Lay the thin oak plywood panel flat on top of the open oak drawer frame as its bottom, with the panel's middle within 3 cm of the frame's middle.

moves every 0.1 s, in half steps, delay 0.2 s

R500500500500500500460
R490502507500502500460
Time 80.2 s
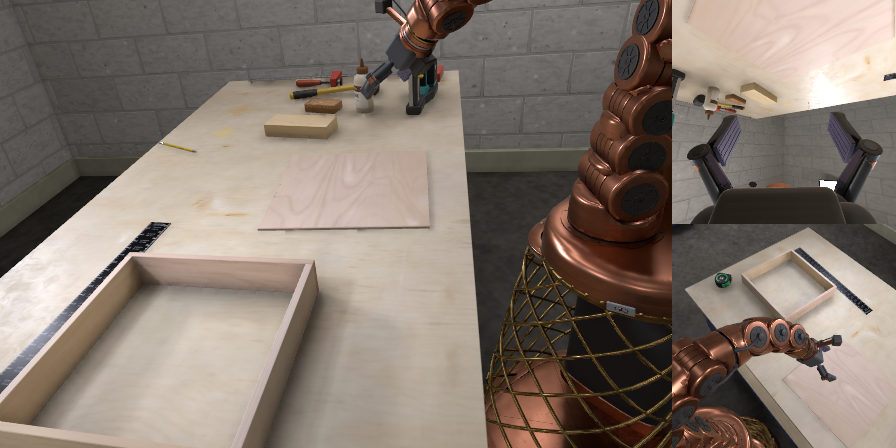C531 R515574501457573552427505432096e596501461

R471504520500504500460
R448512533500508502460
R431522544500512502460
R425538550500516504460
R427552552500518504460
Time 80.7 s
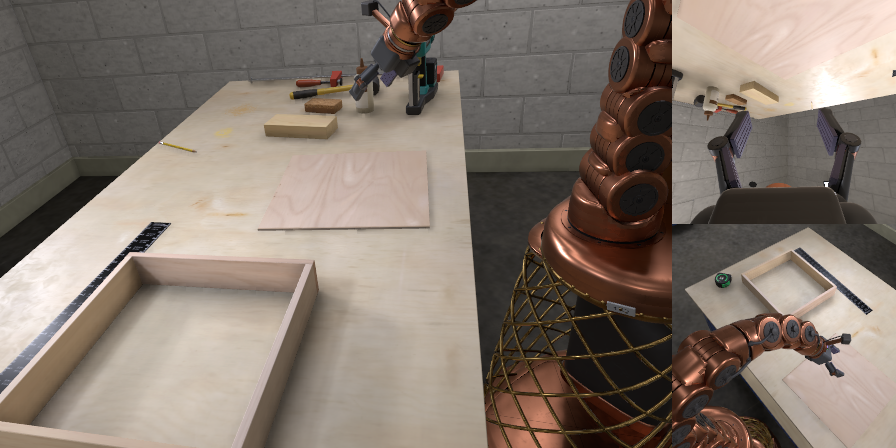C531 R505577508460574554423505436066e583502464

R431562548500518506460
R439572547500518506460
R448580541502518504461
R452584537502516504500
R458590532502514504500
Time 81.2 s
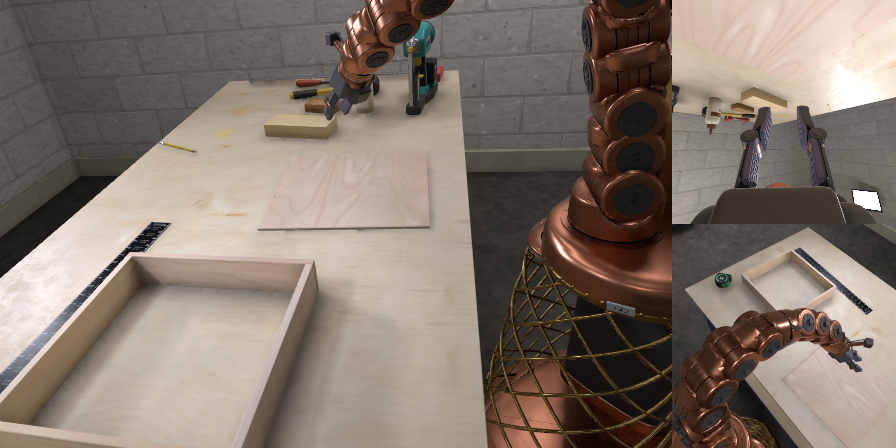C531 R488594521469574560413503451021e555514466

R466596528502512506500
R473594523502510504500
R481592519500508502500
R487576513
R492562506500502502500
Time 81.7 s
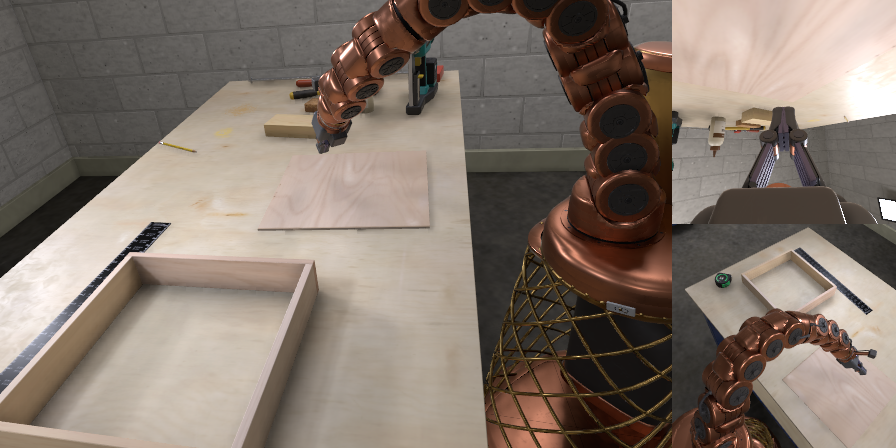C531 R479618528475573564408501462000e535532467

R494540502
R498524502
hold
R500504500
hold
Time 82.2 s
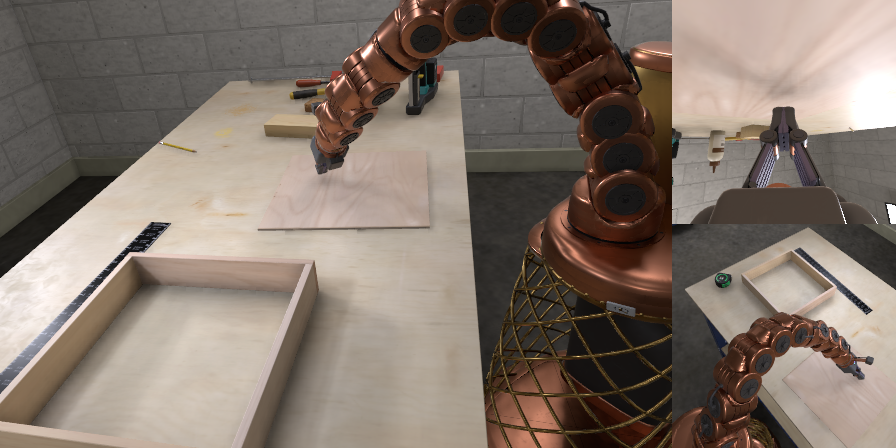C531 R478628529475573564407500463000e530540466

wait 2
R500506500
R500516500
R500520498
R500518498
R500514500
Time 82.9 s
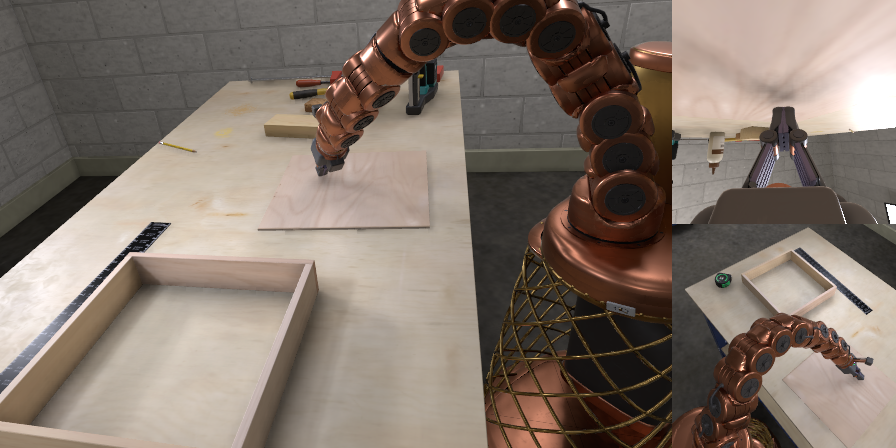C531 R478631529475573564407501463000e529542466

R500514500
R512516499
R530514494
R553514485
R565514480
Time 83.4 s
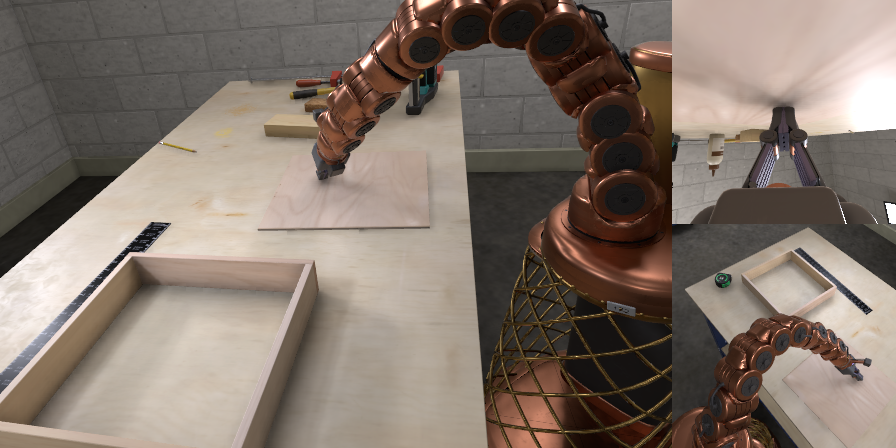C531 R479632528473572564407500462000e530543463

R572514470498502496500
R572512466
R566512458
R561512449496500496500
R555512443
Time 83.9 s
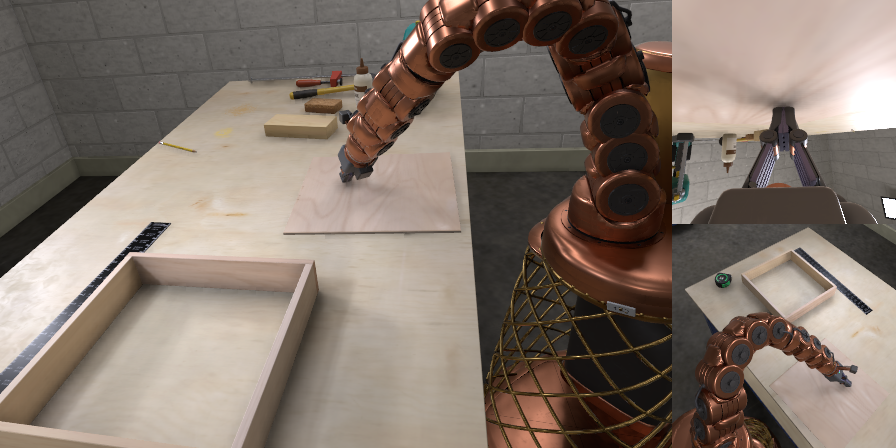C531 R496632521472571564408499461000e541542449

R546512438
R538512434
R532512430
R526512425
R522510423
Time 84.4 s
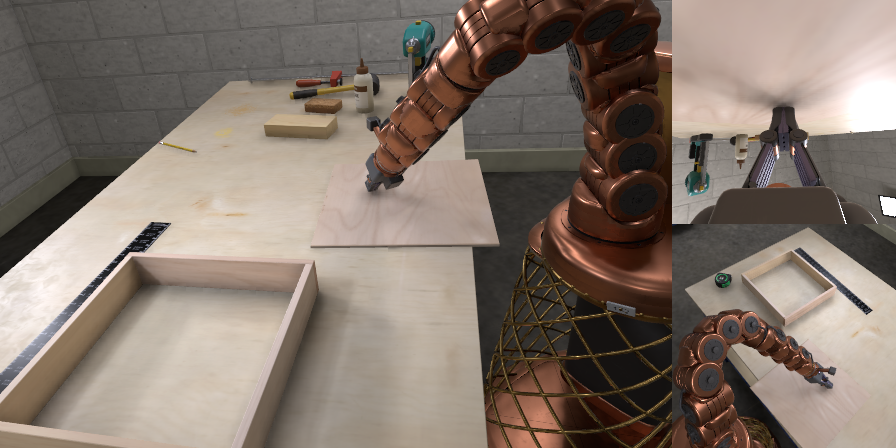C531 R508632505472571564408500461000e552541433

R518510423496498498500
R514510423496498498500
R510512422
R506512422
R502510420
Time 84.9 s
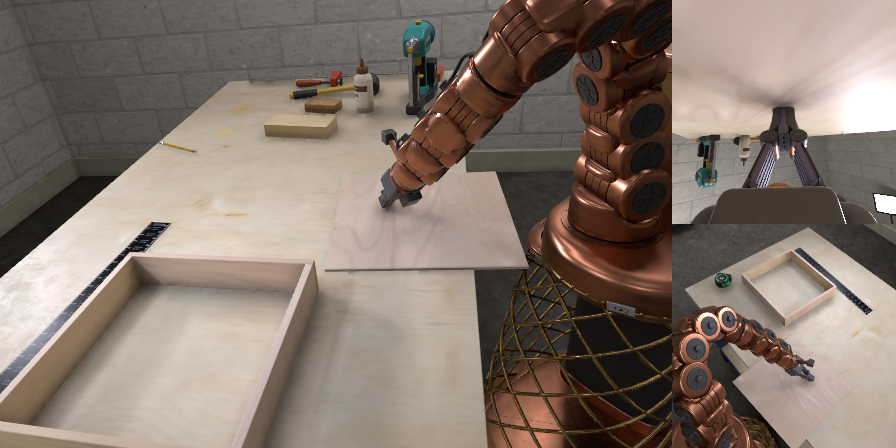C531 R514632485472571564408500460000e561539420

R500510420496498498500
R496510420
R495510420
R493510419
R494510422
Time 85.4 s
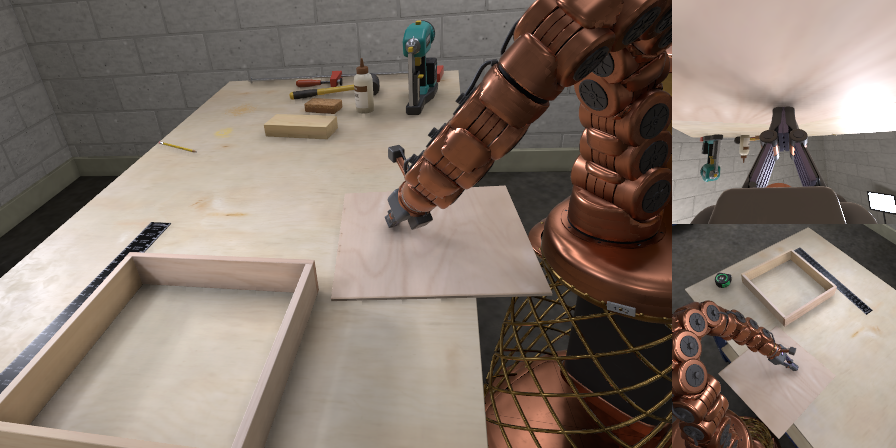C531 R514632465472571565408501460000e565538410

R490510421
R488510423496498498500
R488510425
R488510427496498500500
R489510443
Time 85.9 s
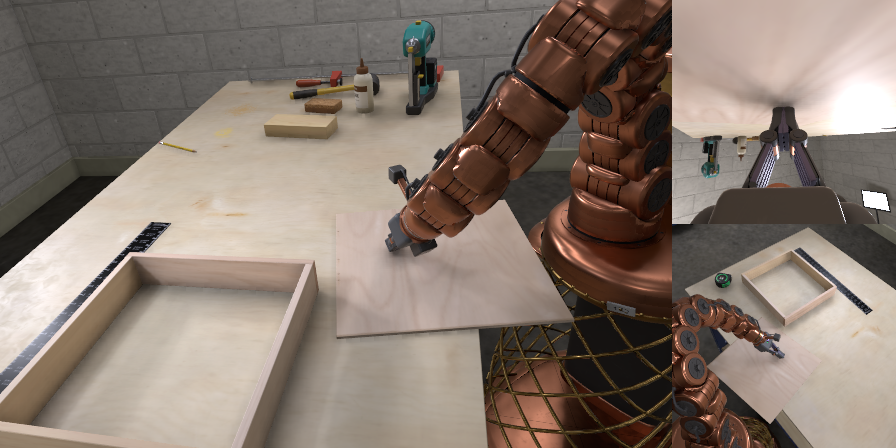C531 R513632444472571564409501459000e566539401

R494510468
R495510480
R495510484
R495510484
R495510484
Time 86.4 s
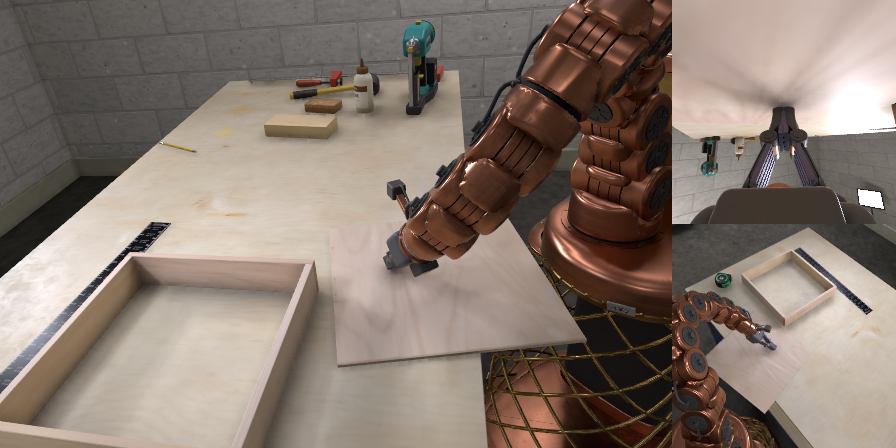C531 R511632434472571564409501459000e565540397

R497510488
R498510492
hold
hold
R502498498500500500536
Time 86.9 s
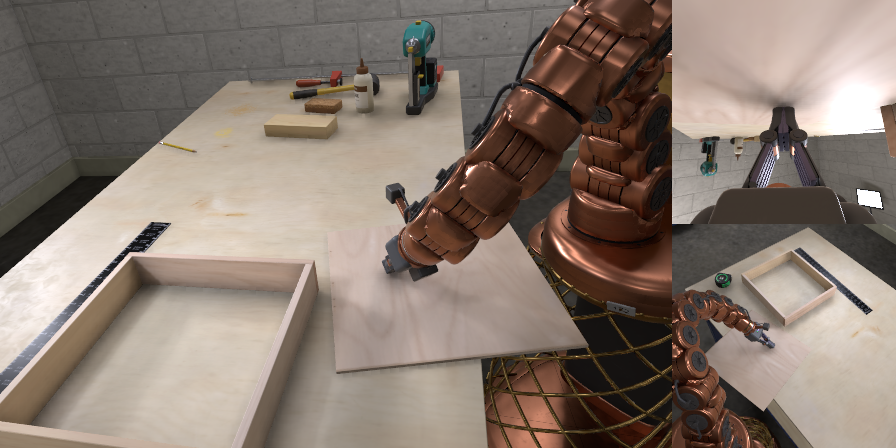C531 R510632432472571564409501459000e565540396

R512484493500500504500
R531466490501504510500
R555456479503508522500
R578456466504510534500
R593460457504510540500
R597470457502510544500
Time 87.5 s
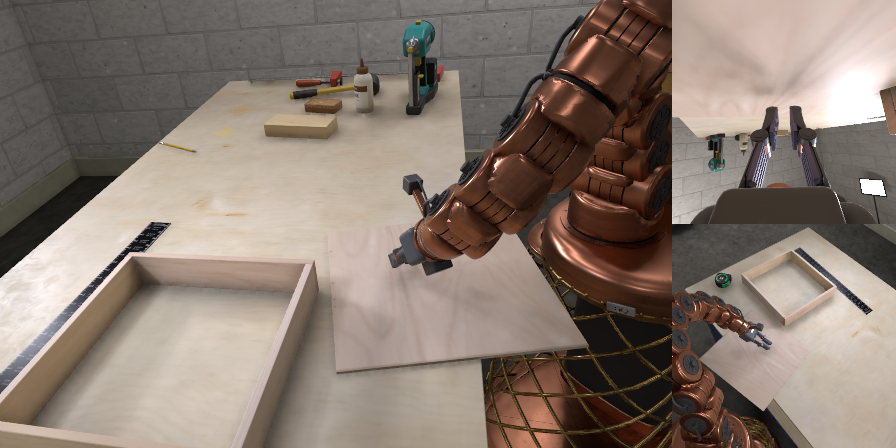C531 R519625428465566566408490462022e584538390

R601480458499510546500
R601486454497508550500
R601494454493506552500
R599500457489504551500e648568502
R592504461487502551500e624556505
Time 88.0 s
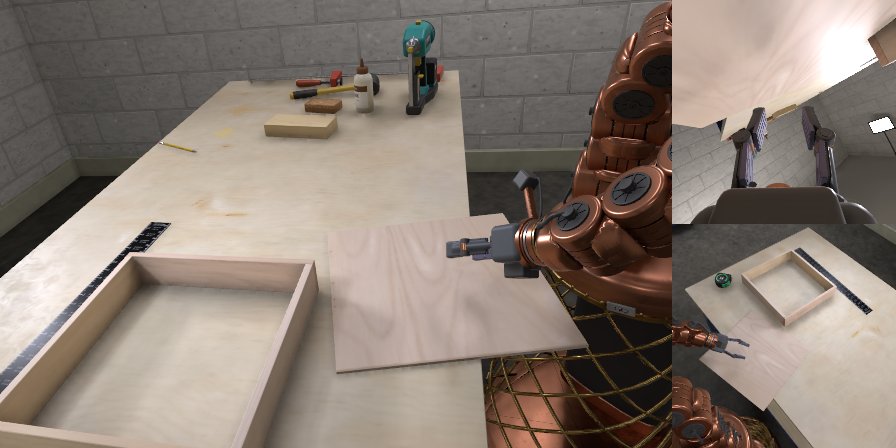C531 R545618416444547568419450468042e629551383

R584506461485500551500
R578510462481496551500e592546503
R574516466479494549500
R566522468477492549500
R560526473473490549500
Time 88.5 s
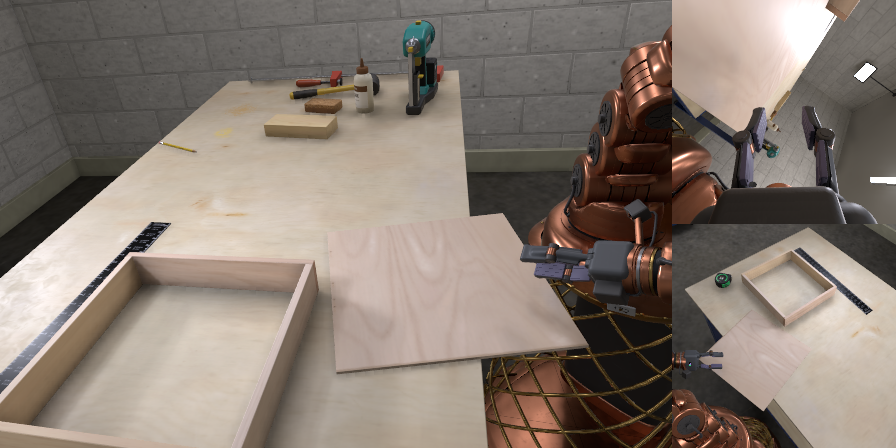C531 R568620406425525561453415477042e659566387

R547538481471488546500
R533546484471486544500e528546466
R500502500498500500500
hold
R502500500500500500500
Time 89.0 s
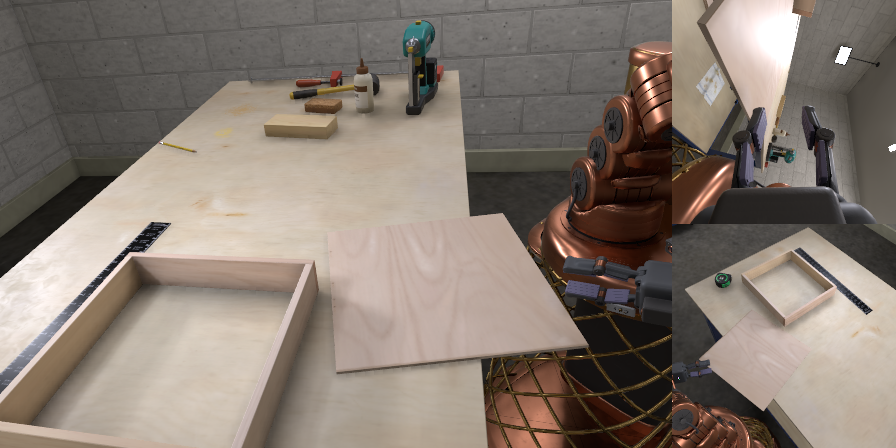C531 R577623402417513554476404486042e668577391

hold
hold
hold
Re493488488
Re487476477
Re484472471
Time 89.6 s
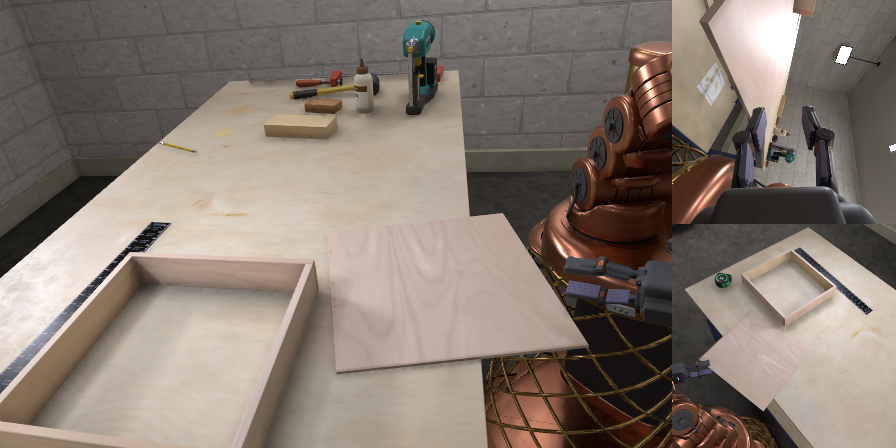C531 R577623402417513554476404486042e668576390

Re483476475
Re483478479
Re481478479
Re479478479
Re479480479
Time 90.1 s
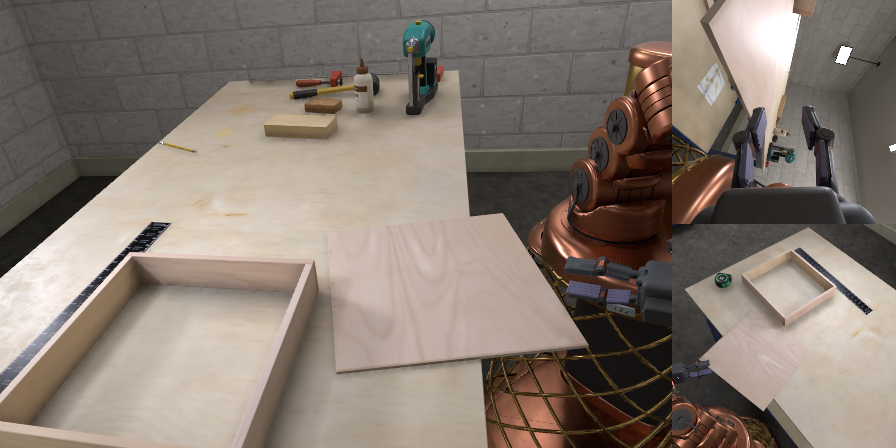C531 R577623402417513554476404486042e664570384

Re479482481
Re477480483
Re475482481
Re475482483
Re471484484
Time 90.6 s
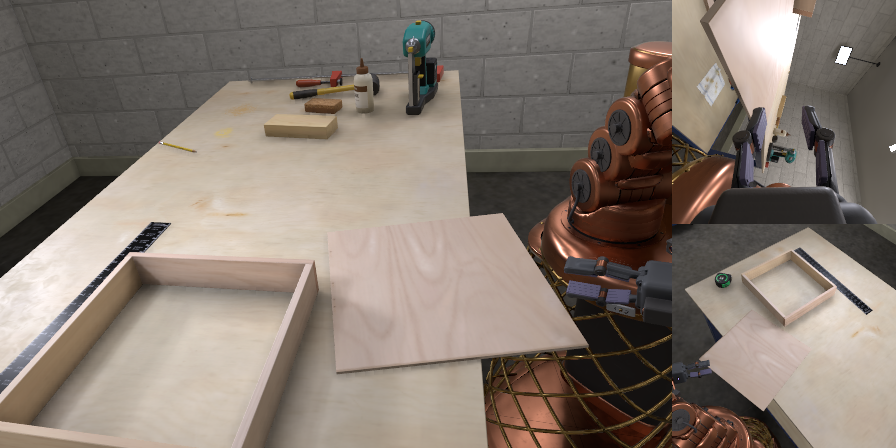C531 R577623402417513554476404486042e658564379

Re475488487
hold
hold
hold
R502504498498498504500
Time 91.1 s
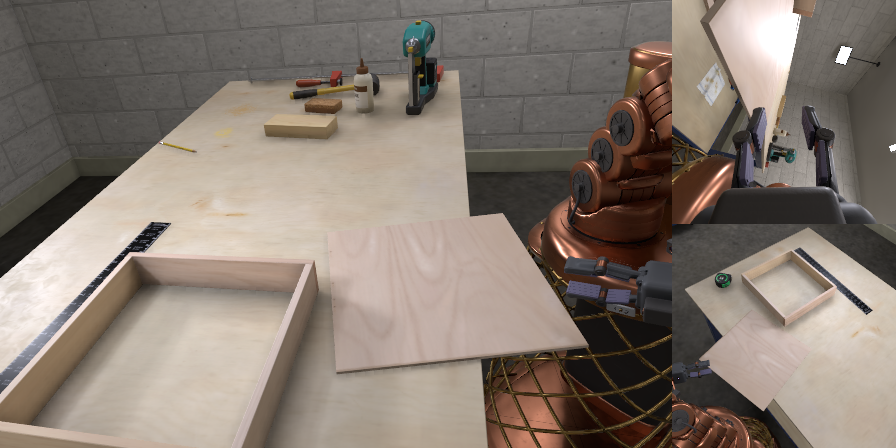C531 R577623402417513554476404486042e654562376

R508506496493496510500
R514512493491496516500
R516516493487494521500
R514524493485492523500
R510530497485490523500
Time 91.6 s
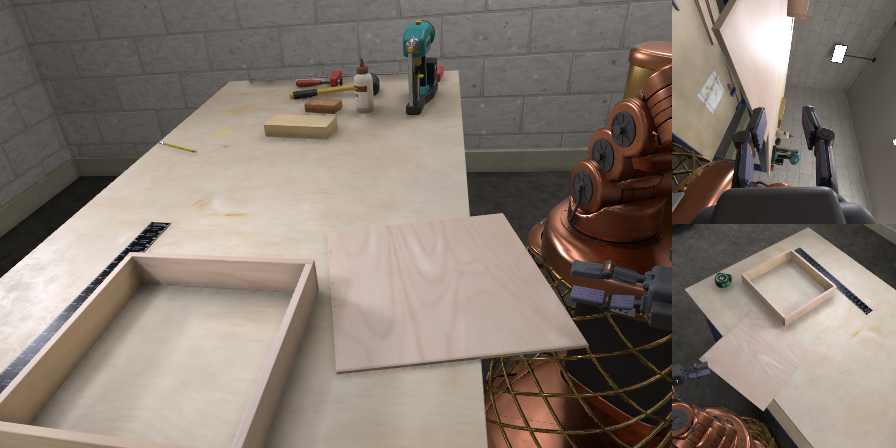C531 R579626401414507551487401492042e661569377

R500538500489494515500
R490540505496498508500
R475534511e487540487
R467524518498498500500
R463512520
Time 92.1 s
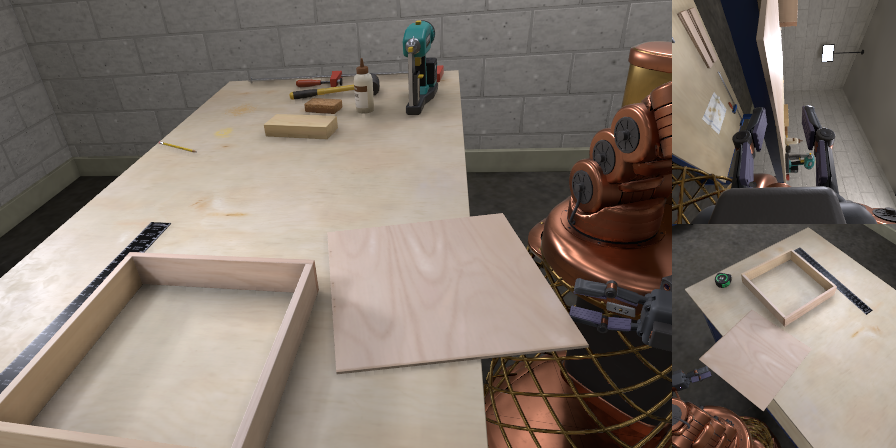C531 R578635401412499547501400499042e665585376

R465504520
R465500520
R465502518
R471500514
R479498511
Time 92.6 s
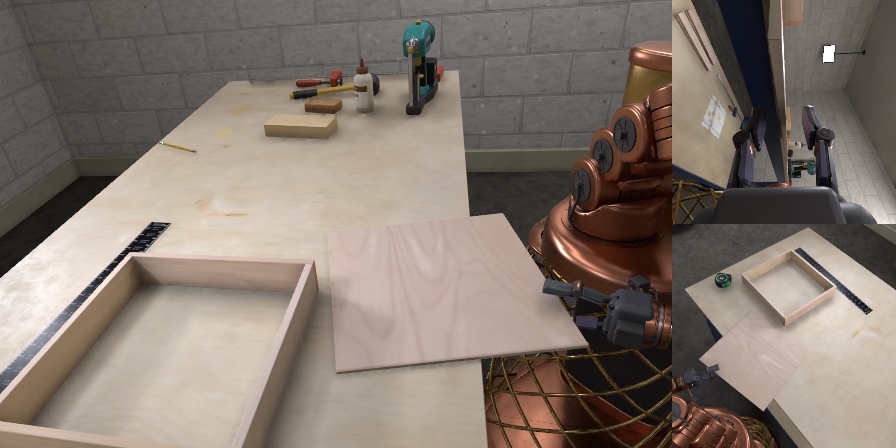C531 R567637407411500546500400500042e661590376

R490500505e488496493
Re490496495
hold
hold
R500500500500500500460
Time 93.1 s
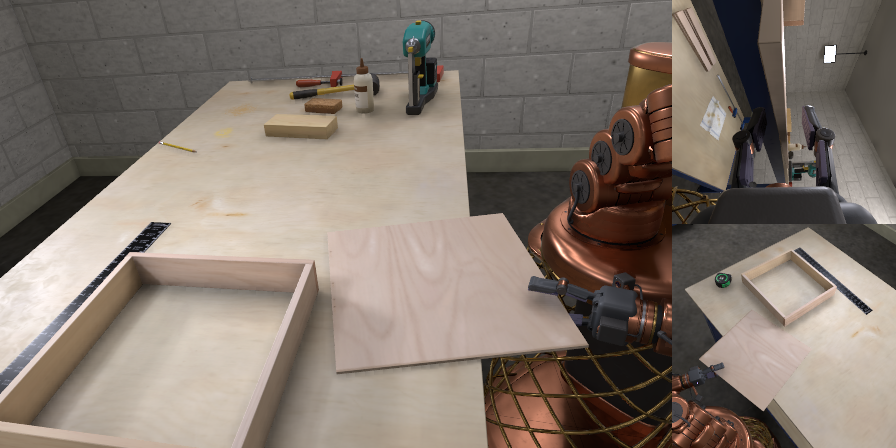C531 R566637408411500546500400500042e658590376

R498500502500500500460
R498500500500500500460
R500500500
hold
hold
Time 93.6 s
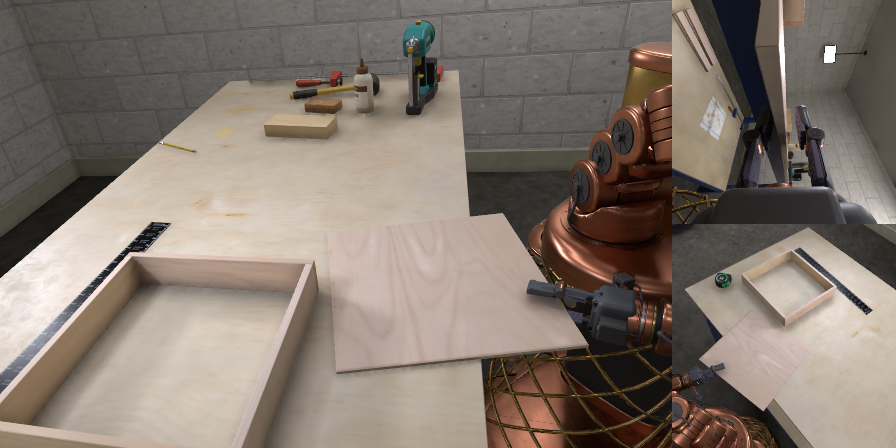C531 R565637408411500546500400500018e658590376

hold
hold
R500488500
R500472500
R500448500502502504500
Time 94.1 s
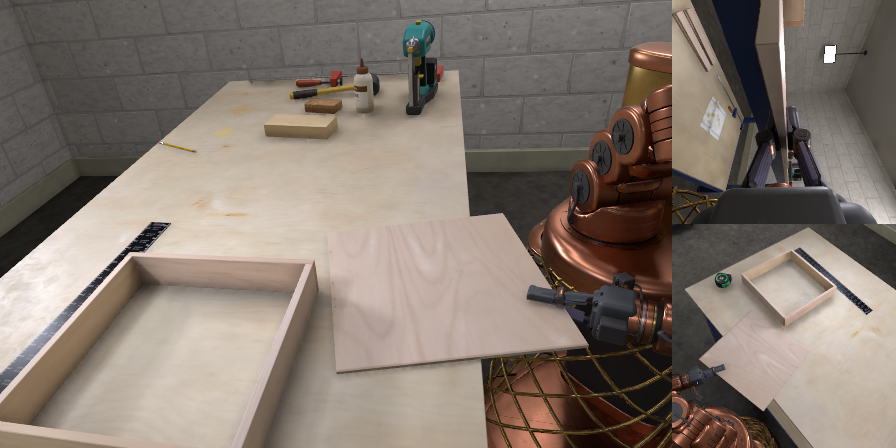C531 R565636408411500546500400500004e658589376

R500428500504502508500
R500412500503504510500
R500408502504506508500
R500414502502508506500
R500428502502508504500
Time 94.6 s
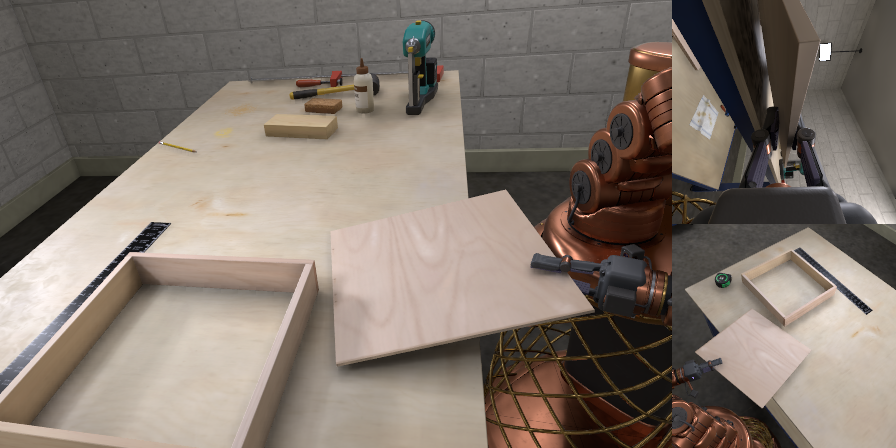C531 R565617408413498549502400499013e658571381

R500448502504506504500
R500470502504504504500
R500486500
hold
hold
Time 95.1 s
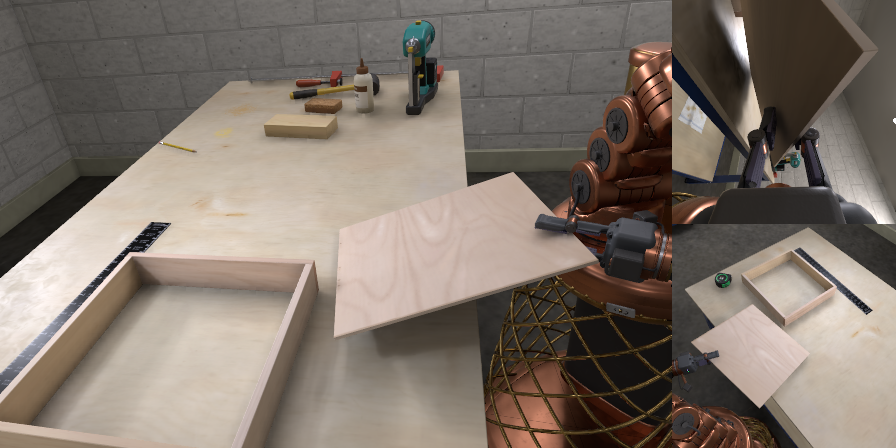C531 R566605409415498552501400498018e655560384

hold
R500522500
R500544500
R500558500502500504500
R498562500498500502500
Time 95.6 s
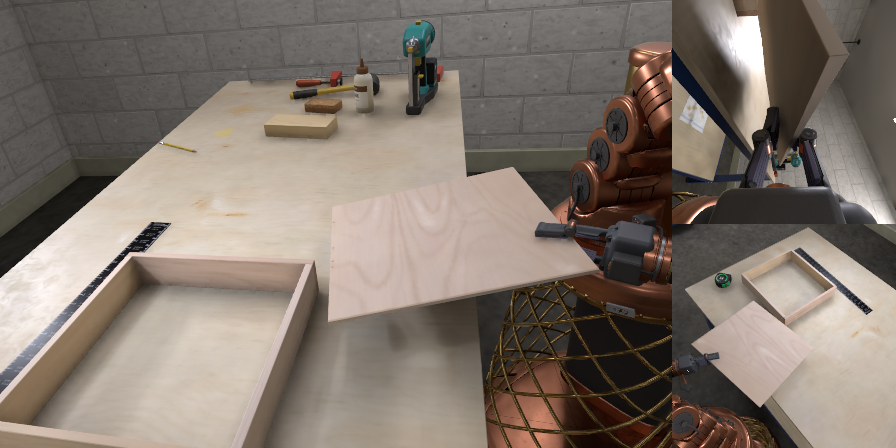C531 R566610409415497553502400498007e655565382

R500566500498500500500
R500562500500500498500
R500556502
R498550502
R500540502500500502500
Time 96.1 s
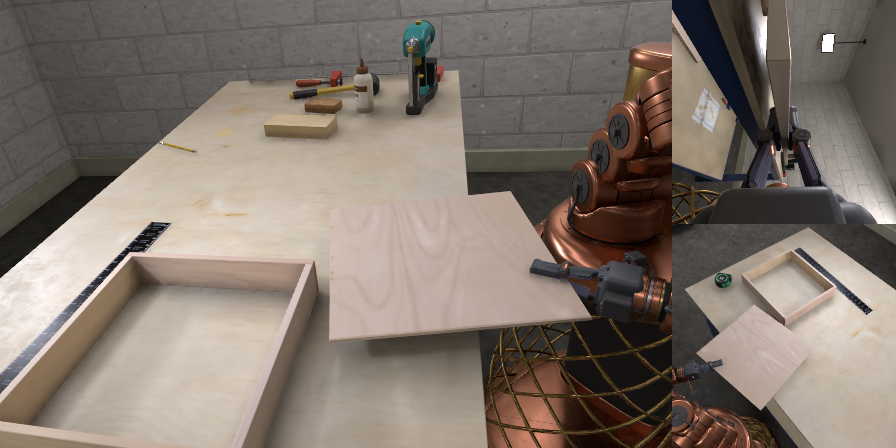C531 R566627408415500552500400500004e655580376

R500532500e489530481
R500526500e491524483
R500522500
R498512502
hold
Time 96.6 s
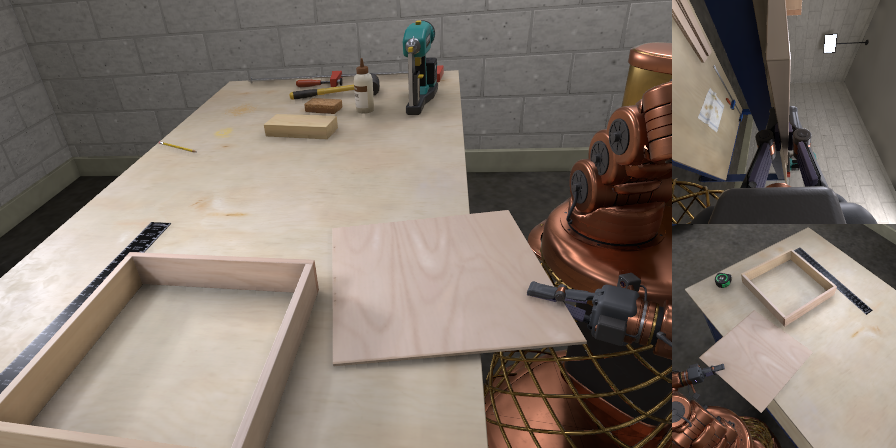C531 R566636409415499552501400500004e654588372

R500500500
hold
R500502500498500498536
hold
hold
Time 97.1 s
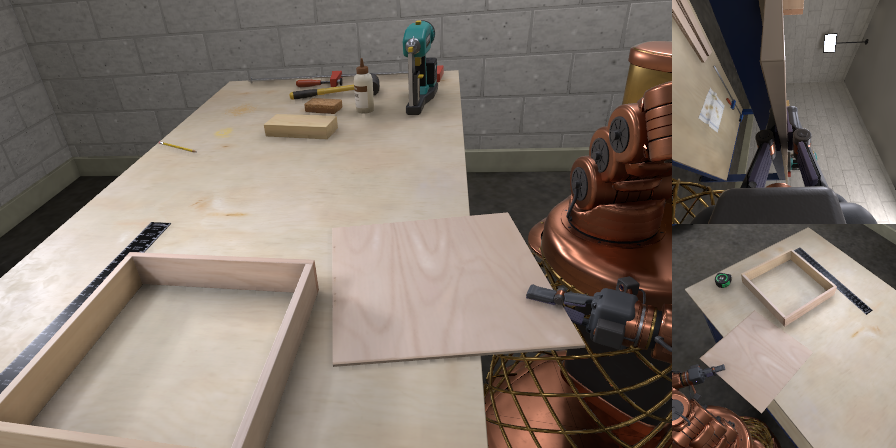C531 R566637409415500552500400500006e653588372

hold
hold
hold
hold
hold
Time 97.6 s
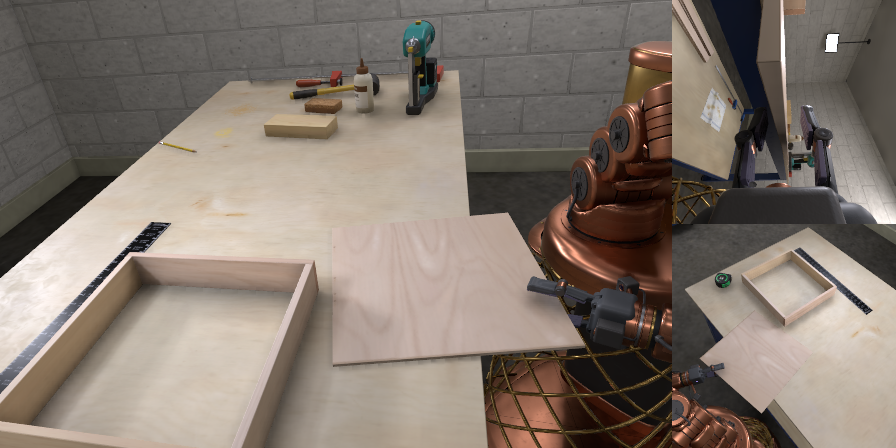C531 R566637409415500552500400500042e653588372

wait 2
R500498500500500500460
R498498500500500500460
R498500500500500500460
R500500500500500500462
R500500500
hold
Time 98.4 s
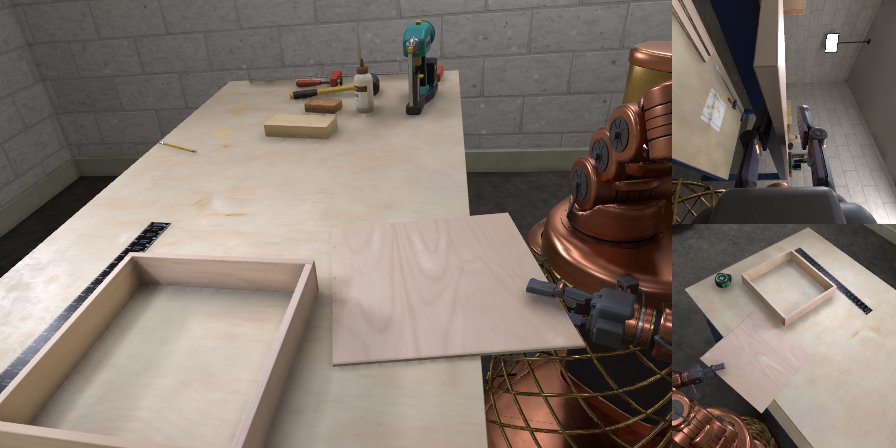C531 R565637408415500552500400500022e653588372

hold
hold
hold
hold
hold
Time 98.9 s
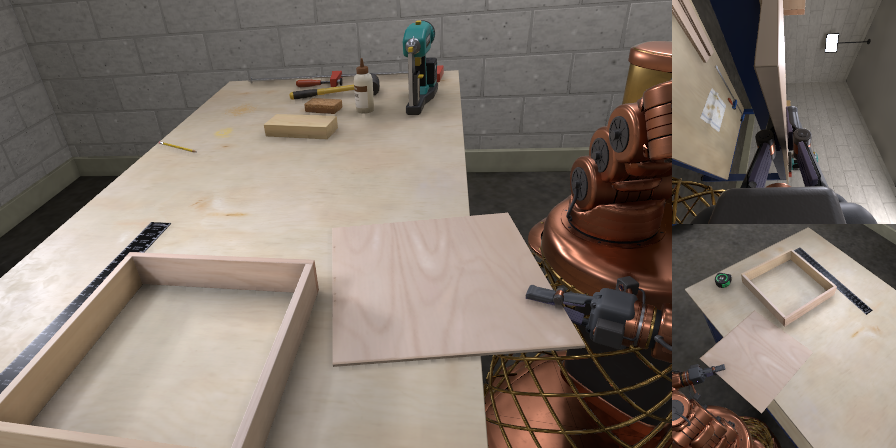C531 R565637408415500552500400500004e653588372

hold
hold
R500488502
R500472502502500502500
R500446500502500504500
R500426500504500506500
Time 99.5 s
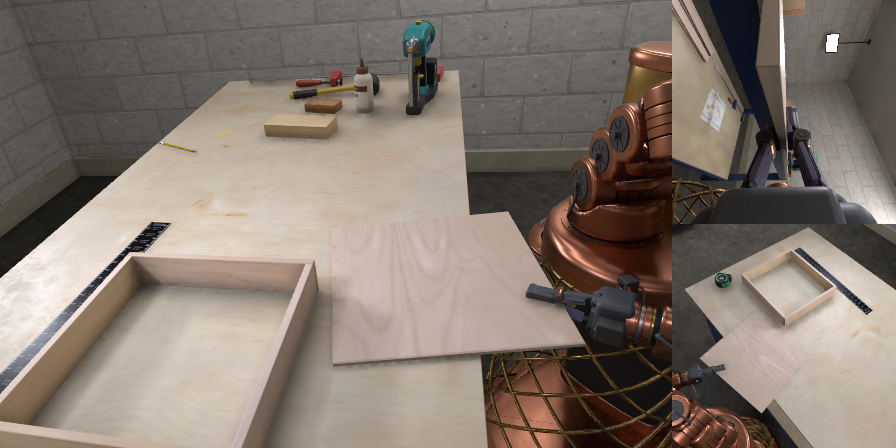C531 R565634409415500552499400500004e654586373

R500410502505502510500
R500408500
R500416500502502506500
R500428502
R500450500504502506500e493470512
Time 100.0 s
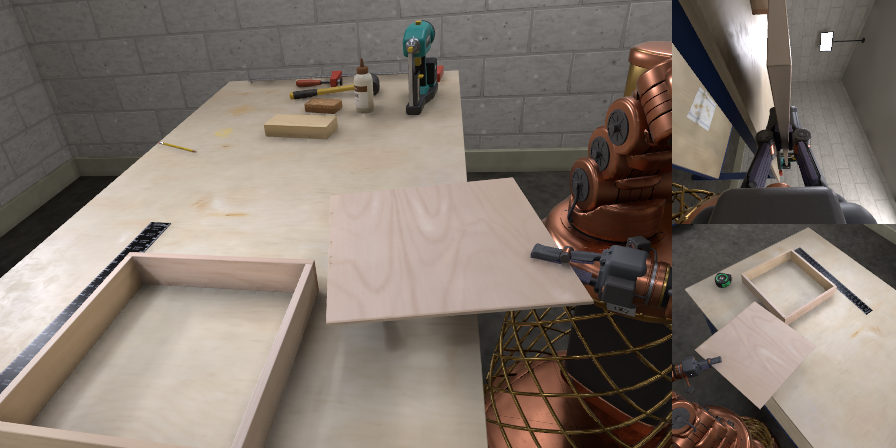C531 R565612409416499554500400500004e654565380

R500470500e492486504
R498486500
hold
hold
hold
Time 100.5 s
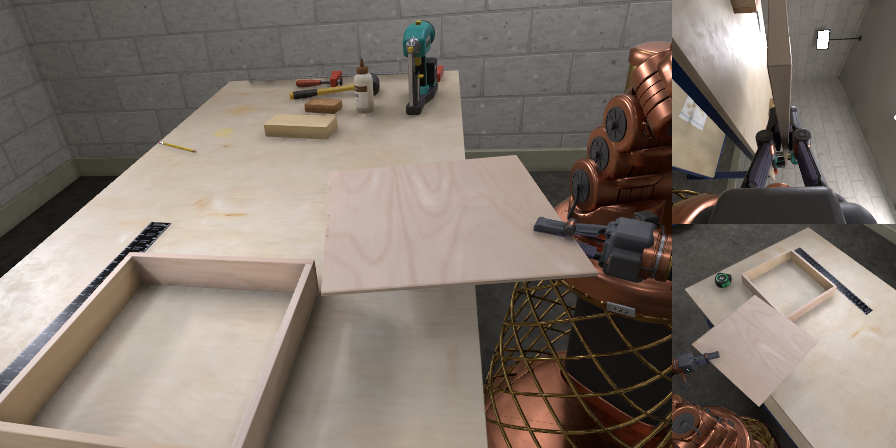C531 R565605409416498554501400499004e653559383

R494498496502500506500
R484498491504502506500
R467500484
R447500475502502504500
R428498466502502504500
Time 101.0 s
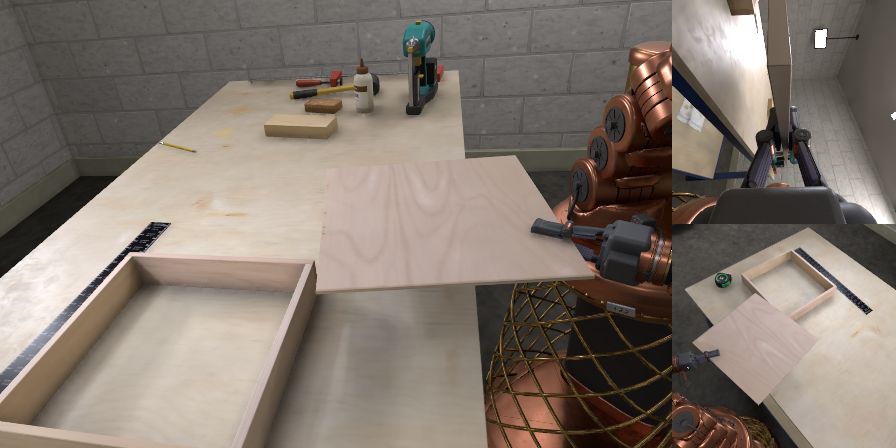C531 R562605407417497556503400498004e649560380

R414498457502504504500
R407498453502502502500
R403500452502502502500
R403500452502502504500
R403500452504502504500
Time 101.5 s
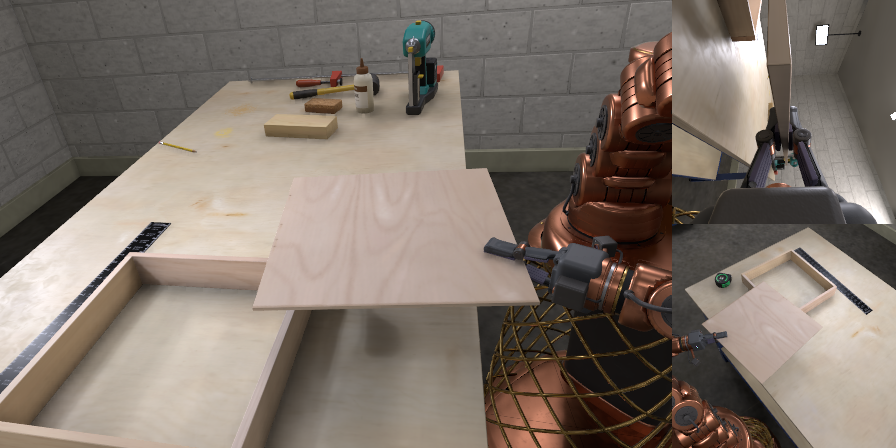C531 R540605395420497560503400499004e626562370

R403498452504500502500
R403498450502500502500
R403500450502500502500e397510482
R403500450502498502500e399516484
R403500450502500504500
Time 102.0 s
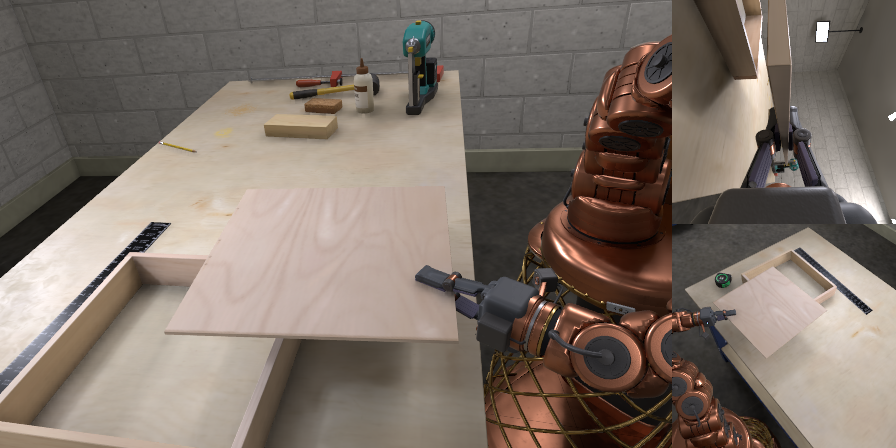C531 R514605382424497564502400498004e597564362

R403500448502500504500
R403504448504498502500
R405504451504498504500
R408512455504498504500
R418514459504496504500
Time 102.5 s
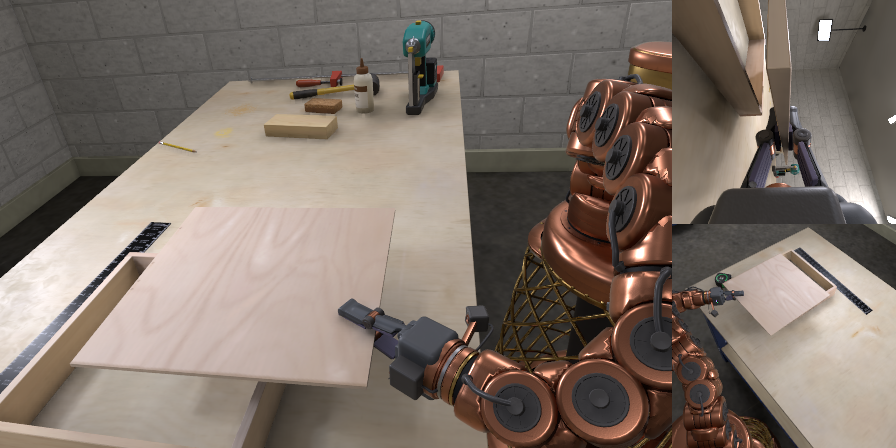C531 R486607367428498569502400499004e570575358

R430520462504496504500
R444528471504498504500e463570480
R465526482
R487518489
R494512498
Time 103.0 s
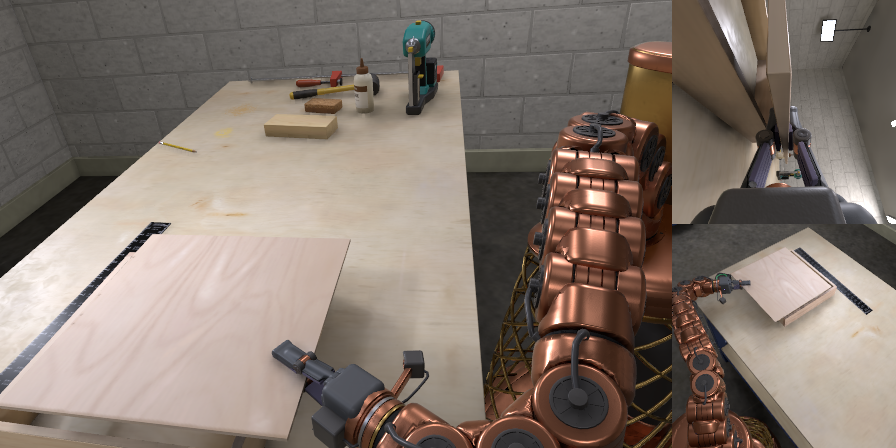C531 R472613360428497569502400498004e556592355

R500504498504500504500
hold
hold
hold
R500502500
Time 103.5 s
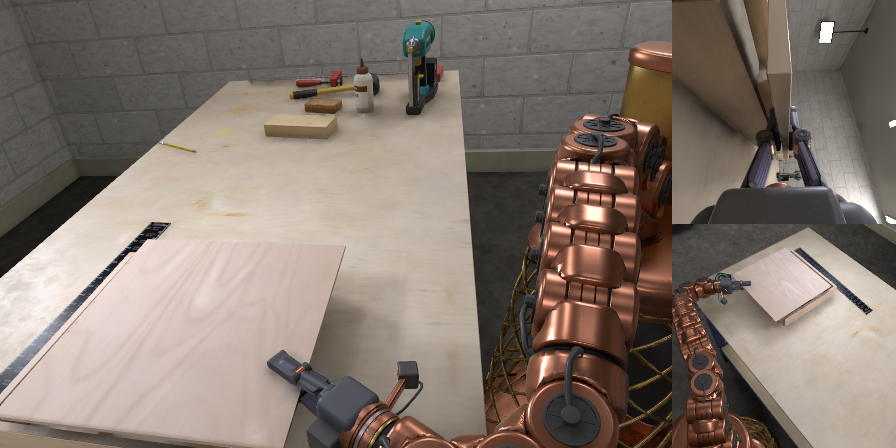C531 R472614360428497569502400498004e555595355

R502508500e503510490
R502510500504502504500e507510488
R504508500e505512490
R502510500502502502500e502514496
R502512500502498502500e500504498
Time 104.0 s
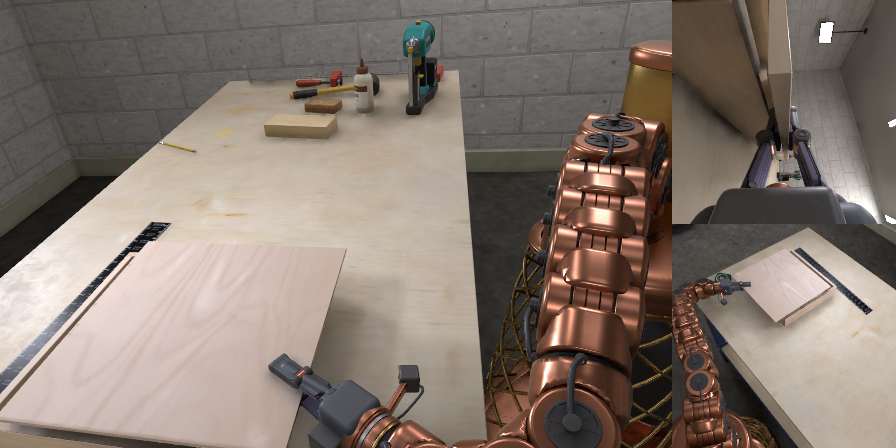C531 R472616360429497571502400498004e556596352

R502512502e504514500
R502508502502502500500e502518498
R500504500498504500500e496514498
R500508500e496508500
R500514502
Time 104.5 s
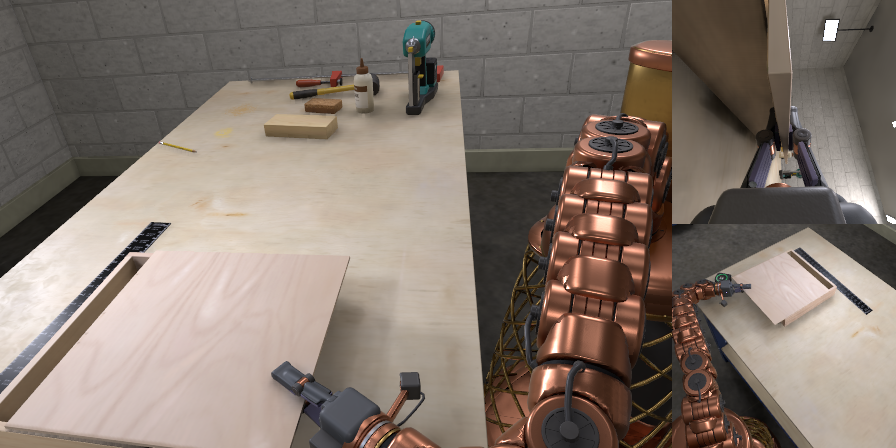C531 R472619360429499571501400500004e556598352

R500514500
R500508500
R500498500502500500500
hold
hold
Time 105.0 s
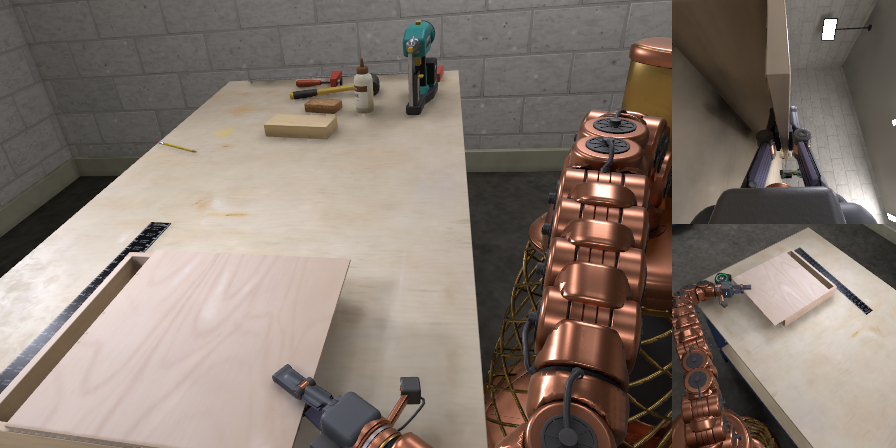C531 R472621360429498570502400499004e556599352

hold
hold
hold
R500500500496500496516
hold
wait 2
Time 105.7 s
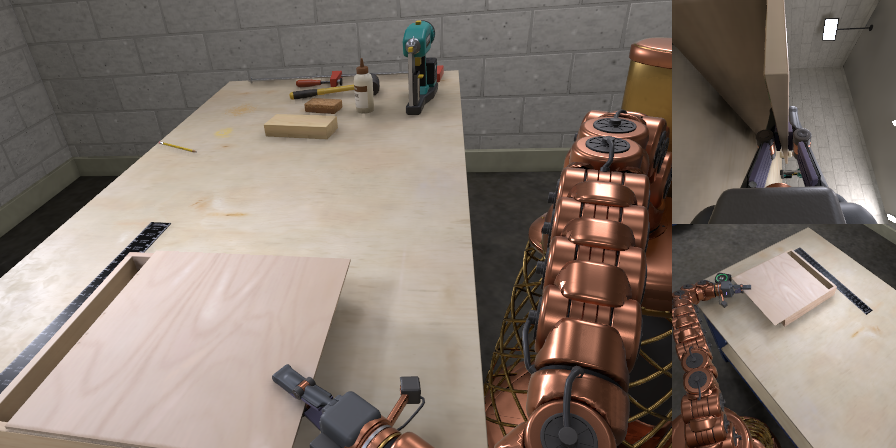C531 R472621360429501570500400501006e556598352

hold
hold
R510500505
R529500514
R551498523
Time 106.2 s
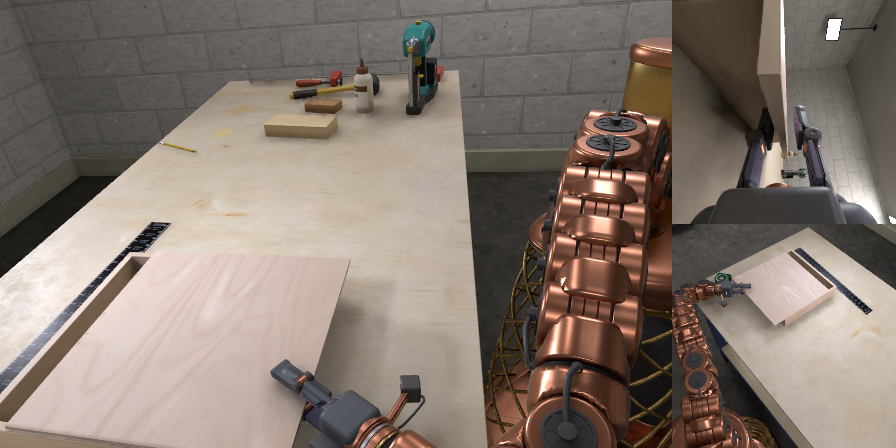C531 R472621360429500571500400500022e556597352

R566496532498500498500
R570494540
R557486547496502498500
R537484552
R513482551
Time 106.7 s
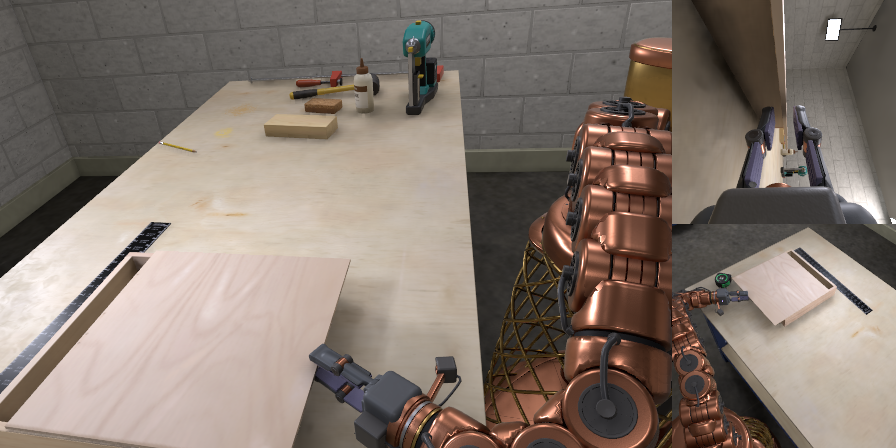C531 R487620368428501569499400500022e567580355

R492484540
R475492525
R465500512
R459502510500502500500
R459502510
